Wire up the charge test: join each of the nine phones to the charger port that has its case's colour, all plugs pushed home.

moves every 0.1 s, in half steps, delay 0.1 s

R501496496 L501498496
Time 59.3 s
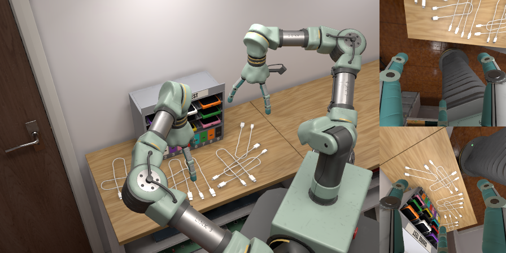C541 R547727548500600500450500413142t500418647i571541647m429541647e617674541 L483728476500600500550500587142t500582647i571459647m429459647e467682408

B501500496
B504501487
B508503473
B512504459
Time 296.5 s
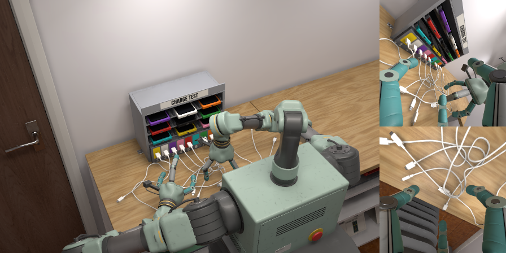C541 R518789522500600501590500543104t500440647i551530647m448530647e582747544 L478778511518500598499400500110t500563646i554469647m445468647e416756411

R502430498
R504448499
R504468499
hold
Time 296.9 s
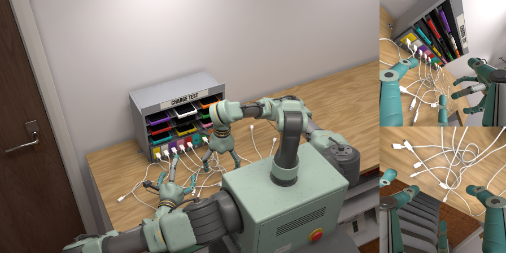C541 R518780522500600501590500543104t500440647i551530647m448530647e581740546 L478778511518500598500400500110t500563646i554469647m445468647e416756411

hold
hold
hold
R498500498500504500500t500509500i494496500m507496500 L500498498t500490500i493504500m507504500
R490502497500510500500t500513500i491494500m510494500 L497498495t500487500i490506500m510506500
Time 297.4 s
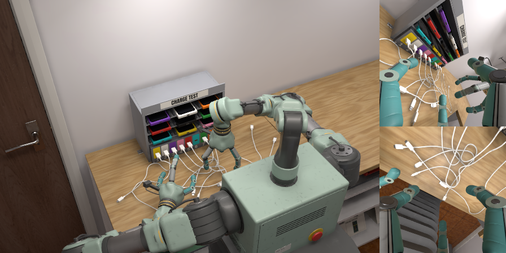C541 R518778522500600500590500543104t500440647i551530647m448530647e581738546 L478778511518500598499400500109t500563646i554469647m446468647e416756411

R480506497500518500500t500511500i490494500m510494500 L487498492t500488500i490506500m510506500
R468508495500526500500t500506500i490494499m510494499 L479498489i490506500m510506500
R460512494500534500500t500503500i490494494m510494494 L474498486t500497500i490506500m510506500
R455514491500538500500t500505499i489494490m510494491 L470498486t500497500i490506500m510506500
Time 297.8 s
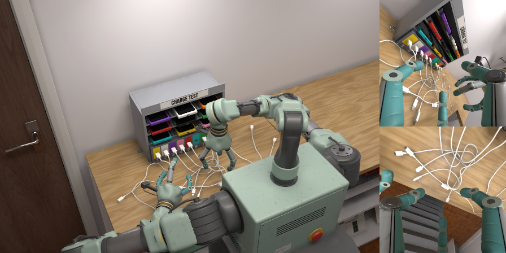C541 R515779522500600500594500534078t500452647i540523646m460523646e579738546 L476778510518500598499400500083t500550646i542476647m457475647e415755409

R455516491500542502500t500510492i489494487m511493487 L468498483t500494500i490506500m510506500
R453514491500542502500t500512489i490495491m510494491 L468498483t500489500i489506500m511506500
R452514493500542502500t500512488i491495495m510495495e458512484 L468496483t500488500i494503500m510505500
R452516493500542500500t500510492i491495498m509495498 L468496483t500488500i495503500m505503500
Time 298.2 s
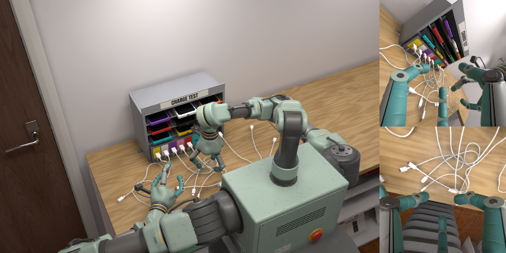C541 R507782520500600500599500512049t500464638i526515634m473515634e572738544 L470778508518500598499400500059t500542647i530483647m469482647e414751404

R452516493500542500500t500507496i495497499m505497499 L468498483t500497499i494503498m505503498
R453516491500542500500t500505499i496498500m504498500 L468498483t500485495i477513491m520512491
R453516491500540502500t500504500m502499500 L470498486t500497500i498501500m502501500
R453514491500540502500t500505500i499499500 L472496486t500487497i487508495m514508495
